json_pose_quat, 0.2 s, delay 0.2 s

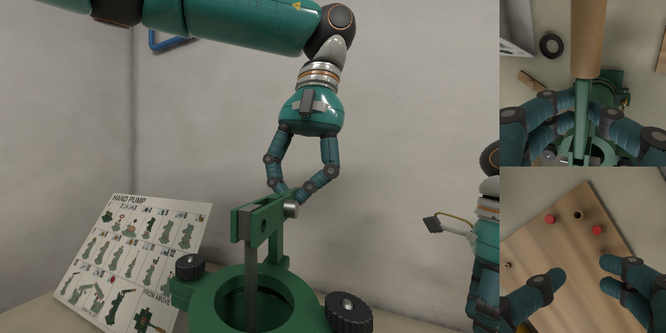R 569 -161 133, 1 15 -99, 86 -50 -7, 30, tips 0 -24 145, 12 23 147, -12 23 147. L 451 90 321, -11 19 -97, -3 -98 -19, 5, tips 0 11 145, 12 -11 146, -12 -11 146. Base. Head 25 0. Camera 190 38 357, 91 42 0, 42 -91 0
{"right": {"position": [0.569, -0.161, 0.133], "rotation": [0.061, -0.865, -0.497, -0.041], "gripper": 0.030, "thumb": [0.000, -0.024, 0.145], "index": [0.012, 0.023, 0.147], "middle": [-0.012, 0.023, 0.147]}, "left": {"position": [0.451, 0.090, 0.321], "rotation": [0.095, -0.994, 0.011, 0.058], "gripper": 0.005, "thumb": [0.000, 0.011, 0.145], "index": [0.012, -0.011, 0.146], "middle": [-0.012, -0.011, 0.146]}, "base": [0.000, 0.000, 0.000], "head": [0.435, -0.001]}

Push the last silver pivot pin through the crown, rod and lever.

{"right": {"position": [0.586, -0.176, 0.091], "rotation": [0.003, -0.864, -0.503, -0.007]}, "left": {"position": [0.451, 0.090, 0.322], "rotation": [0.095, -0.994, 0.011, 0.056], "gripper": 0.000, "thumb": [0.000, -0.017, 0.127], "index": [0.012, 0.014, 0.132], "middle": [-0.012, 0.012, 0.135]}, "head": [0.434, 0.001]}
